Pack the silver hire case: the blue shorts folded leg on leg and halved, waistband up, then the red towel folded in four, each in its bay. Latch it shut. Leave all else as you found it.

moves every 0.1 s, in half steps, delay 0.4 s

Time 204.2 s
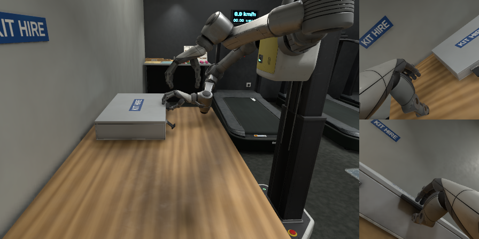C520 R484598571421561497439421497033t515527635i525576636m507576636r489575631e564563655 L506545465499600500600501505081t511497634i525400635m506400635r489400632e585486394

R520496505499500497500 L502516533500504509500t502491500i500511500m500510500r500510500e478616511
R521496507499500497500 L503518527500502509500t501492500i500505500m500505500r500505500e491692520
R525498516500500496500 L506532526500498512500t500498500i500504500m500505500r500505500e500734548
R530496524501500494500 L510546535500496516500t500498500e503694561
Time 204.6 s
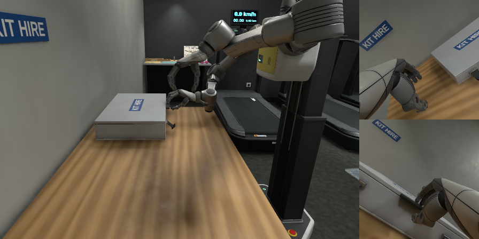C520 R491597573423564497436423497031t515527635i525574635m507574635r489575631e567563657 L506549471492600499600508505054t513485634i525414635m506414635r489413632e581492395

R524496532501500494500 L509552549499496518500t500497499i500504499e497626558
R514498536500500491500 L504552559496498519500t500501500i500501500e490586551
R508500539500500491500 L500552562497500517500t500501500
R505500544500500491500e508466534 L500552562498500515500t500493499i499503499m500502499
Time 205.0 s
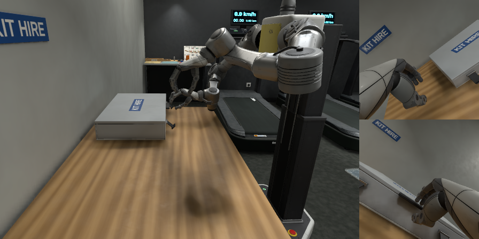C520 R496597575425567496434425497032t515527635i525575636m506575635r489575631e570562660 L506554477485599500599515503036t514475634i525423636m507423635r489423632e579528400

R506500547500500491500e509462537 L501550560498500515500t500500501i500499500m500499500
R505498549499500493500e512462536 L503550561498502515500t500500501i500499500m500499500
R502500549500500491500 L502552558500502516500
R499500550500500491500 L500552557500500516500
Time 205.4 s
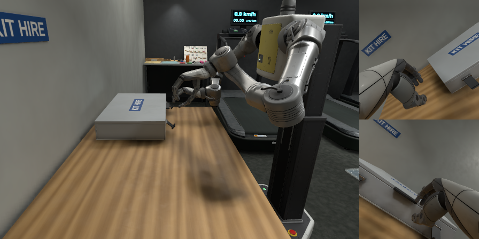C520 R500597582430571497429430497032t515527635i525575636m506575635r489575631e573558667 L506566488472596499596528505033t514475634i525426635m507426635r489425632e578550412

R499502547501500494500 L499550559500500516500
R501502544501500494500 L499552559501500514500e502538549
R500504541499500493500 L500552557499500513500
R498504540499500493500 L499552555499502513500
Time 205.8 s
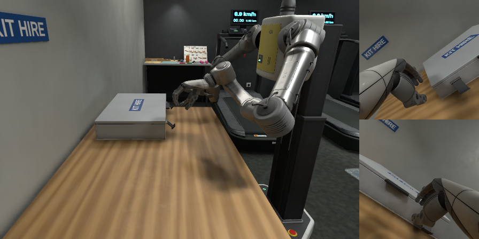C520 R500598593435576497424435497032t515527635i525575636m506575635r489575631e576549675 L505577502461592498592539504032t515473635i525426635m507425635r489425632e578563423

R499504538501500494500e505468516 L500550553500502512500
R499504534501500494500 L500544548500500512500
R498504524 L499536538501500510500
R500502516501500498500 L499526527502502505500e495510520
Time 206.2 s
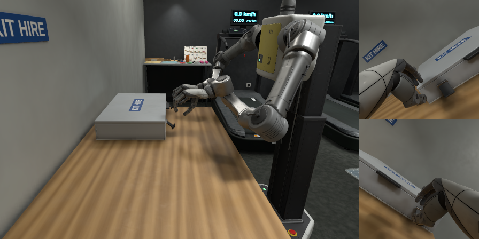C520 R500599603439579496421439496032t515527635i525575636m506575635r489575631e580542681 L504588515451587497587549504032t515473635i525426635m507425635r489425632e578573435

R501500510501500498500 L500512512501502503500e492502509
L502502501e496500503
Le499498502
hold
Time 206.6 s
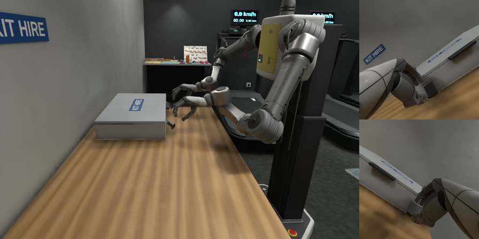C520 R499600610442582497418442496032t515527635i525575636m506575635r489575631e582536685 L503598526444583497583556504032t515473635i525426635m507425635r489425632e580579445

hold
hold
R502498497
R501496494 L501500494
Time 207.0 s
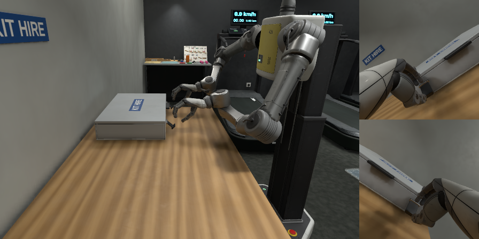C520 R499600612443582497418443496032t515527635i525575636m506575635r489575631e582535685 L503600528443582497582557503032t515473635i525426635m507425635r489425632e579579446

hold
R502498497
hold
hold
Li500493500m500493500r500493500
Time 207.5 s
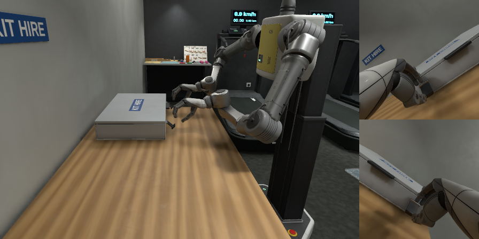C520 R499600611443582497418443496032t515527635i525575636m506575635r489575631e582535685 L503600527443582497582557503032t515473635i525426635m507425635r489425632e579579445

Li499486502m500489501r500488501
Li499486501m499486503r500486502
Li499486500m499486502r499486501
Li500486499m499485501r497486500
Li501486498m499485500r497486499
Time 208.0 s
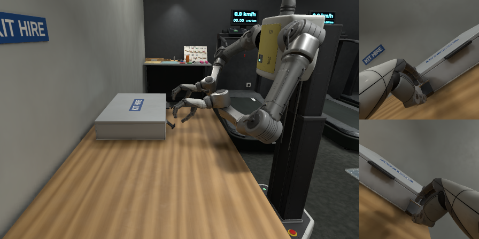C520 R499601611443582497418443496032t515527635i525575636m506575635r489575631e582535685 L503600527443582497582557503034t515473635i525424635m507423635r489423632e579579445

Li501486498m499485500r497486498
Li501486497m499485499r498486497
Li501486496m500485498r499486497
Li501486495m500485497r499486496
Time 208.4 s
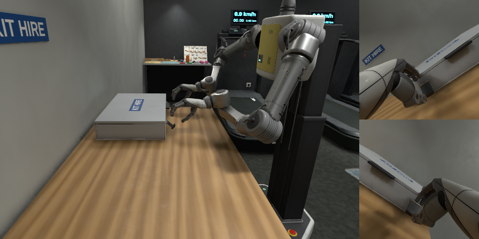C520 R499601611443582497418443496032t515527635i525575636m506575635r489575631e582535685 L503600527443582497582557503053t515473635i524404636m506404638r488404633e579579445

Li501486495m500485496r499486495
Li501487494m500485495r499486494
Ri500508499m500508500r500509500 Li501491495m500486494r499487493
Ri499514501m500511501r500513502 Li501495497m500486493r499487492
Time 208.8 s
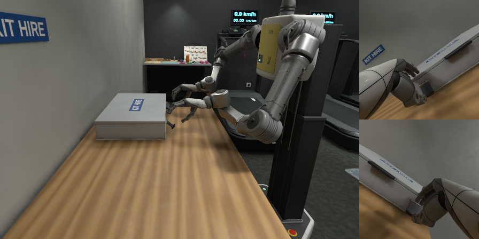C520 R499601611443582497418443496032t515527635i525575636m506575635r489575631e582535685 L503600527443582497582557503073t515473635i525385632m505384637r484385630e579579445

Ri499514501m500514503r500514501 Li501495497m500486492r499488491
Ri499514500m499514502r499514501 Li500495496m500487491r499488491
Ri500514499m499515501r497514500 Li500495496m500487490r499491492
Ri501514498m499515500r497514499 Li500495496m500490492r499494495
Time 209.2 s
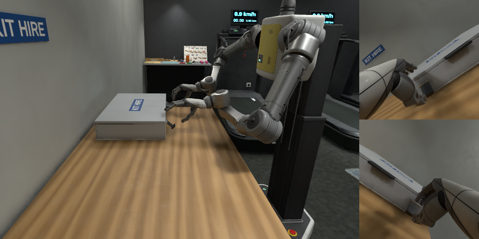C520 R499601611443582497418443496034t515527635i525577636m506577635r489577631e582535685 L503600527443582497582557503091t515473635i526369626m505364631r483366623e579579445

Ri501514497m499515499r497514498 Lm500493495r500496496
Ri501514497m500515499r498514497 Li501495496m500495496r500497498
Ri501514496m500515498r499514496 Li501495496m500496496r500497498
Ri501514495m500515497r499514495 Li501495496m500496496r500498498
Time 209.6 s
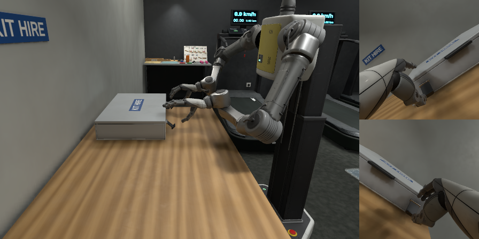C520 R499601611443582497418443496053t515527635i524597636m506596638r487597633e582535685 L503600527443582497582557503102t515473635i527365624m505346620r482351611e579579445

Ri501514494m500515495r499514495 Li500495496r500498498
Ri501513494m500514495r499514494 Li500495496
Ri501511494m500514494r499513493 Li500495496
Ri501508495m500514493r499513492 Li501495496
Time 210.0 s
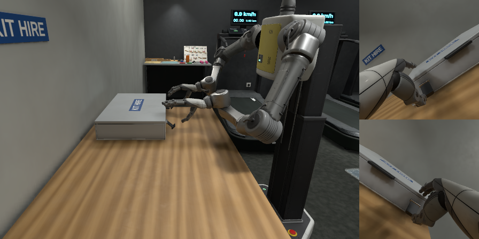C520 R499601611443582497418443496073t515527635i525616632m505617637r484616630e582535685 L503600527443582497582557503104t515473635i527363622m505337613r481346607e579579445

Ri501506496m500514492r499512491 Li501495495
Ri501505496m500513491r499511491 Li501495495
Ri500505496m500511492r499508493 Li500495495
Ri500505496m500508494
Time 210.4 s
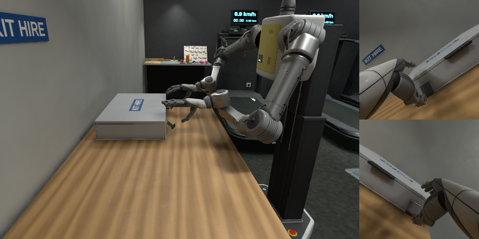C520 R499601611443582497418443496092t515527635i527633624m505636630r483635622e582535685 L503600527443582497582557503104t515473635i527359619m505334610r481344605e579579445

Rm500505496r500503498 Li500495495
R500502500i501505496m500504497r500502499 L499502497i501495495
R497506501i501505496m500504498r500502498 L497506496
R493510501i501505496m500503498r500503497 L495512497i501496495
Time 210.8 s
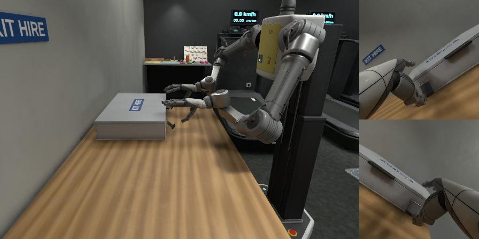C520 R499601611443582497418443496103t515527635i527639620m505654619r482649611e582535685 L503600527443582497582557503104t515473635i528355616m505334610r481344605e579579445

R491512500502502501500i500504495m500504496 L492516498501498503500i500496495
R491514500501502503500i500504495m500504496 L492518498i500496495
R491516500i500504495r500502499 L492518498
R492516498r500501499 L491516500i501496495
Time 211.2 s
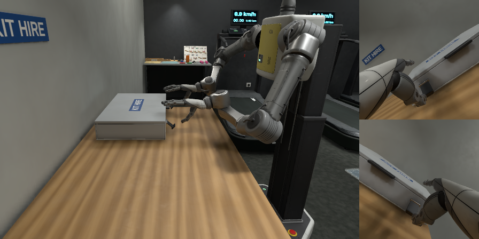C520 R499601611443582497418443496104t515527635i528646615m505661614r481653608e582536685 L502601527443582497582557503104t515473635i528351611m505334610r481344605e579579445

R489516499i501505495 L489516499i501496495e492496502
R489514499 L488516498e490496501
R489514496i501504495 L488516498499500502500i500496495e494498503
R488514498501500503500i500504495 L488514498i500496495e494498503
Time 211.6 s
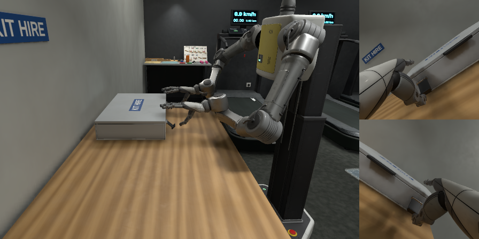C520 R496605612442582498419442497104t515527635i528648612m505666610r481656605e581539683 L500605527442581497581558504104t515473635i528350610m505334610r481344605e580580446

R488512498i500504495 L488512498i500496495
R488510498 L486510497502500501500i501496495
R486508497i501504495 L486508497i501496495
R489506499i501504495e486502492 L490506497i501496495
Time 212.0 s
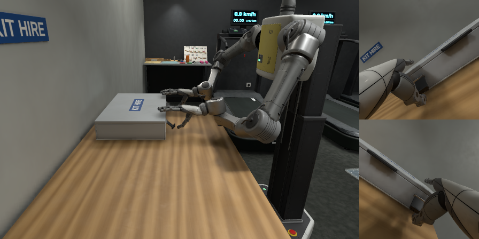C520 R493609612442582498419442497104t515527635i529652608m505666610r481656605e580541681 L497609527442581497581559504104t515473635i529349609m505334610r481344605e579579447

R494502499i500503496 L494504499i500496495
R497500498i500501499 Li500496495
L501500498
Ri500499501
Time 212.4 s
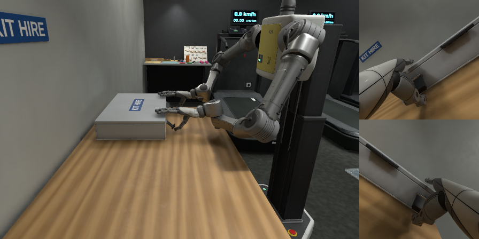C520 R490612611441581498419441496104t515527635i529655605m505666610r481656605e578544679 L494612526441581497581559504104t515473635i529347607m505334610r481344605e578579448

R503496499
Ri500501498
R498498499i500503496 L497500498
R494498499 L492502498
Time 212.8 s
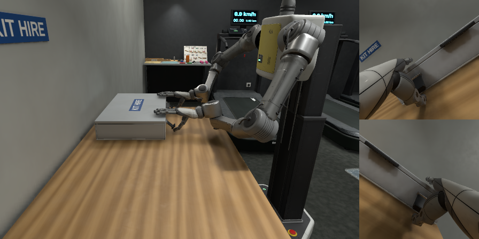C520 R489613611441581498419441496104t515527635i529658601m505666610r481656605e577543679 L493612527441581497581559504104t515473635i529343602m505334610r481344605e577579448

R492498498 L492502498498502499500
R492498498i500501498 L492500498
R492498498 L492498498
R495496497 L494494499
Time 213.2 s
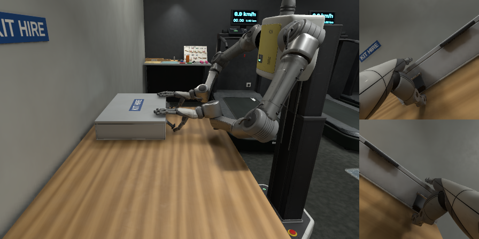C520 R488612612441581498419441496104t515527635i529656604m505666610r481656605e577543679 L492613526441581497581559504104t515473635i529342601m505334610r481344605e577579448

R501492498i501503496 L501492498
R507488499 L507490499
R510488499 L510490499
R508488498i500501498 L508488498
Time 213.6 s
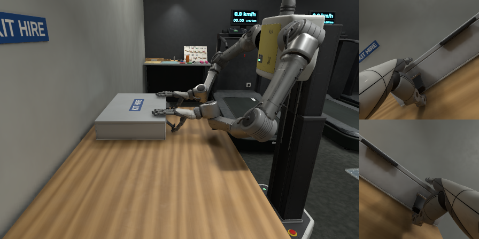C520 R486613612441581498419441496104t515527635i529656604m505666610r481656605e576544678 L490613526441581497581559503104t515473635i529342601m505334610r481344605e576578448

R507488499 L506488497
R507488499 L505488498
R505488498i500503496 L507488499
R505486498 L507488499e495494497
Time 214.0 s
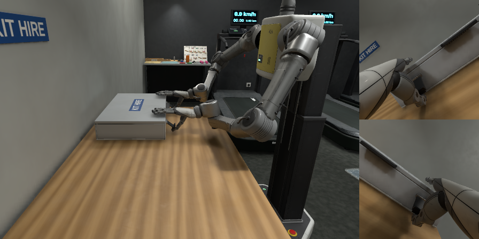C520 R487611611441581498419441497104t514525635i529657602m505666610r481656605e576543679 L491612526441581497581559503104t515474635i529342601m505334610r481344605e576578448

R505486498 L504488497e493494496
R503486499i500501498 L503486499e494496499
R501488498 L503488499
R501486498 L501488498
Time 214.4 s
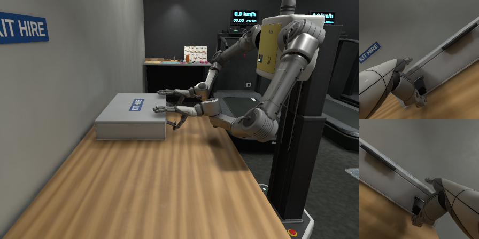C520 R488609611441581498419441496104t514524635i529656604m505666610r481656605e577542680 L492610526441581497581559503104t514475635i529342601m505334610r481344605e576578448

R501486498i500503496 L501488498
R501486498 L501486498
R498488499 L498486499
R497488498i500501499 L497488498
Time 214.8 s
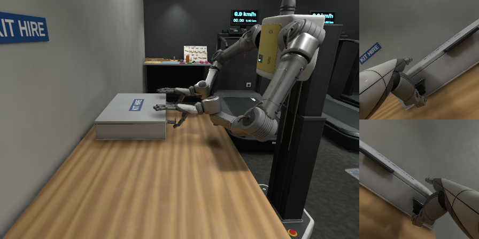C520 R488607612441581498419441497104t514526635i529656604m505666610r481656605e577540681 L492607526441581497581559503104t514475635i529342601m505334610r481344605e575577447

R497486498 L497490498
R497486498e490488501 L497488498
R497486496i500499501 L498488499
R499488497 L498488499
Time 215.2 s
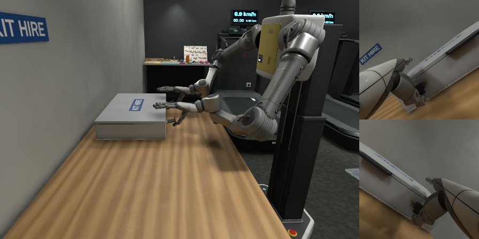C520 R488604612441581498419441496104t514526635i529658601m505666610r481656605e577539681 L492605526441581497581559503104t514474635i529342601m505334610r481344605e575577447

R498488499i500498502 L498486499
R498486499i500498502 L498486499
R497488498 L497488498
R497488498 L497488498
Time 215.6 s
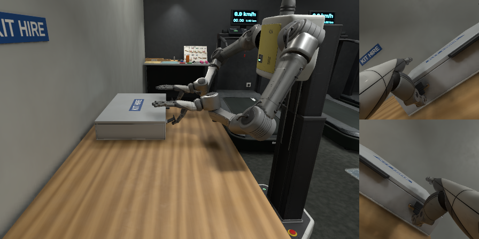C520 R487602611441581498419441496104t515526635i529658602m505666610r481656605e576537682 L491603526442581497581559503104t514474635i529342601m505334610r481344605e574577447

R497488498 L497488498
R497486498 L497488498
R497488498 L495490497
R495488497 L495490497e489492499
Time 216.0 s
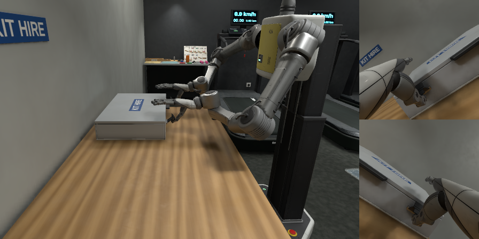C520 R486600611441581498419441496104t515526635i529655604m505666610r481656605e576536682 L490600526441581497581559503104t514474635i529342601m505334610r481344605e573576447

R494488499 L497490498e488492498
R494490499 L495490497
R495490497 L493490496
R495490497 L494490499
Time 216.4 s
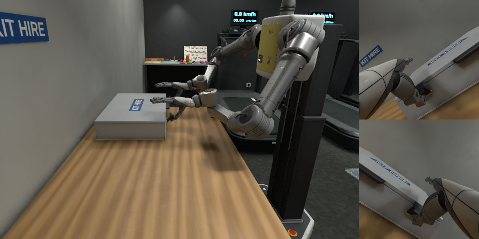C520 R485597611441581498419441496104t515526635i529655604m505666610r481656605e575535682 L488598526441581497581559503104t514474635i529342601m505334610r481344605e572575447

R494490499 L494492499
R494492499 L494494499
R495494497 L495494497
R495496497 L497496498
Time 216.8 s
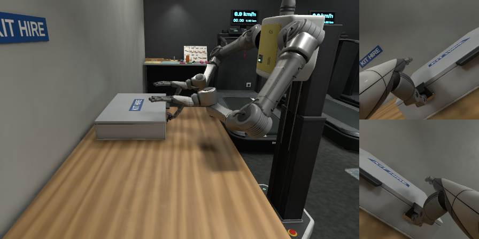C520 R483596611441581498419441496104t515526635i529655604m505666610r481656605e574534682 L487596526441581497581559503104t514474635i529342601m505334610r481344605e570574447

R497498498 L497498498
R497498498 L495498497
R497498498 L495498497
hold
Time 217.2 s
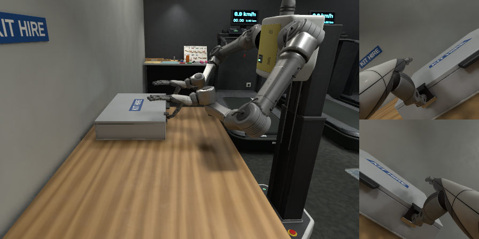C520 R481594611441581498419441496104t515527635i529655604m505666610r481656605e574534682 L485595526441581497581559503104t515474635i529342601m505334610r481344605e569573447

hold
R505502498 L504502497502500501500
R512506500500498500500 L511506497
R519506499e505498503 L522506498
